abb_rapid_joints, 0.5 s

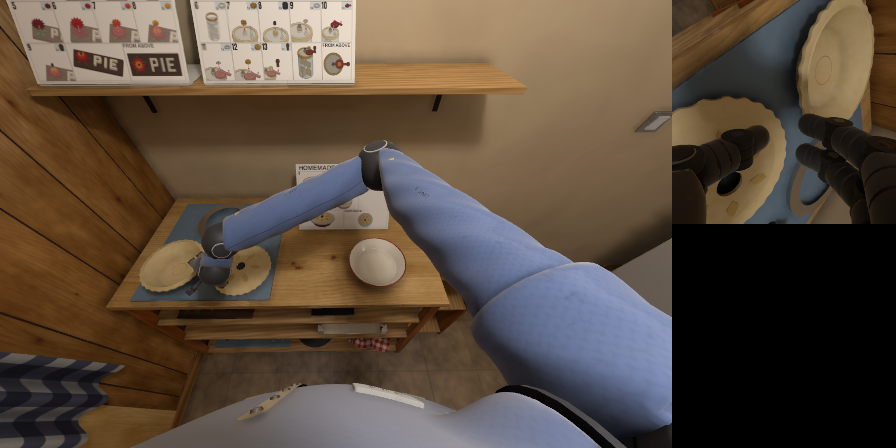R joints 79 -9 -109 102 -45 -48 130, 541 450 118, 41 52 -75, 42 62 67, 25, tips 0 -25 176, 15 22 177, -15 22 177. Torso joints 863. Base. Head 0 49. Camera 136 0 836, 66 0 -75, 0 -100 0
MoveAbsJ [78.9,-9.2,-109.3,102.4,-45.0,-48.2,129.8], vmax, fine, tool0;
g_MoveTo 24.7;
Set_thumb [0.0,-25.0,175.7];
Set_index [15.2,22.3,177.3];
Set_middle [-15.2,22.3,177.3];
Set_torso [862.9];
Set_base [0.0,0.0,0.0];
Set_head [0.0,48.6];

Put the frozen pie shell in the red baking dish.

MoveAbsJ [76.2,-12.9,-111.4,98.9,-38.5,-52.3,128.2], vmax, fine, tool0;
g_MoveTo 30.0;
Set_thumb [0.0,-27.0,176.4];
Set_index [15.2,25.6,178.1];
Set_middle [-15.2,25.5,178.1];
Set_head [0.0,48.5];
